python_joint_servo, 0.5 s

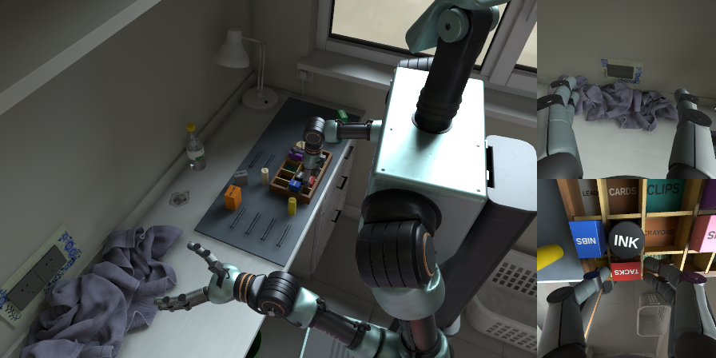R joints -17 32 98 30 -79 101, 328 -401 73, 1 -1 -100, -11 -99 1, 45, tips 0 -32 145, 12 30 147, -12 30 147. L joints -29 6 138 -3 -30 98, 482 247 393, 98 0 -19, 0 -100 0, 126, tips 0 75 145, 12 -74 147, -12 -74 147. Torso joints 890. Base. Camera 143 615 1210, 22 -63 -74, -95 -31 -1
right.servo_j([-0.297, 0.550, 1.710, 0.522, -1.386, 1.761])
right.gripper.move(0.045)
right.move_thumb(0.000, -0.032, 0.145)
right.move_index(0.012, 0.030, 0.147)
right.move_middle(-0.012, 0.030, 0.147)
left.servo_j([-0.501, 0.099, 2.404, -0.054, -0.526, 1.714])
left.gripper.move(0.126)
left.move_thumb(0.000, 0.075, 0.145)
left.move_index(0.012, -0.074, 0.147)
left.move_middle(-0.012, -0.074, 0.147)
torso.move(0.890)
base.move(0.000, 0.000, 0.000)

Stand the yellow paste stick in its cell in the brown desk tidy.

right.servo_j([-0.243, 0.390, 1.889, 0.372, -1.623, 1.812])
right.gripper.move(0.049)
right.move_thumb(0.000, -0.034, 0.146)
right.move_index(0.012, 0.033, 0.147)
right.move_middle(-0.012, 0.031, 0.147)
left.servo_j([-0.501, 0.101, 2.403, -0.055, -0.526, 1.717])
